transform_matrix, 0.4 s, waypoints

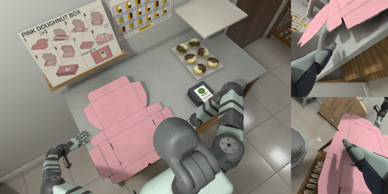R 300 -155 787, -3 -7 -100, 34 94 -8, 23, tips 47 87 62, 22 120 81, 5 125 90, -15 122 82. L 578 325 819, 17 2 -98, -39 92 -6, 24, tips 46 -87 62, 22 -121 82, 3 -128 87, -15 -122 82. Base. Camera 28 95 1987, 46 -21 -86, -51 -86 -7
right matrix: -0.940 0.340 -0.032 0.300 0.342 0.937 -0.075 -0.155 0.005 -0.081 -0.997 0.787; gripper: 0.023; thumb: 0.047 0.087 0.062; index: 0.022 0.120 0.081; middle: 0.005 0.125 0.090; ring: -0.015 0.122 0.082
left matrix: -0.903 -0.393 0.174 0.578 -0.397 0.918 0.015 0.325 -0.165 -0.055 -0.985 0.819; gripper: 0.024; thumb: 0.046 -0.087 0.062; index: 0.022 -0.121 0.082; middle: 0.003 -0.128 0.087; ring: -0.015 -0.122 0.082
base: 0.000 0.000 0.000

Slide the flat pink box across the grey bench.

right matrix: -0.940 0.339 -0.036 0.299 0.341 0.936 -0.084 -0.156 0.005 -0.091 -0.996 0.785; gripper: 0.022; middle: 0.002 0.125 0.090; ring: -0.016 0.122 0.082
left matrix: -0.902 -0.392 0.180 0.599 -0.395 0.918 0.020 0.286 -0.173 -0.053 -0.984 0.792; index: 0.022 -0.120 0.082; middle: 0.003 -0.129 0.086; ring: -0.015 -0.123 0.082
